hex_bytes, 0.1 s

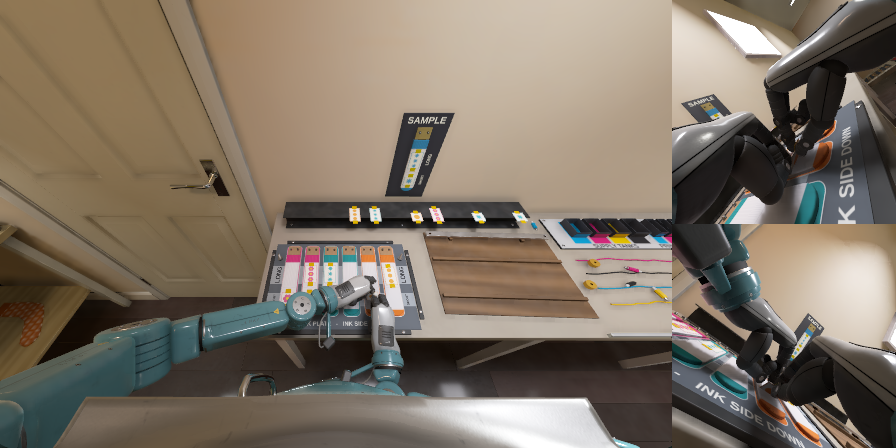R 102 595 229, 0 64 77, 12 -76 63, 0, tips 15 41 125, 16 53 126, 6 45 67. L 97 609 261, 51 81 29, -70 59 -40, 0, tips 21 -44 80, 17 -50 125, 6 -44 75. Base. Head 0 50. Camera 627, 0 77 64, 100 0 0

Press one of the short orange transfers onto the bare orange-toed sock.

80280C7FD800800800FFF80080080080080E7FF8008008007F680C807800800800FFF800800800800800800800800800800800800800800
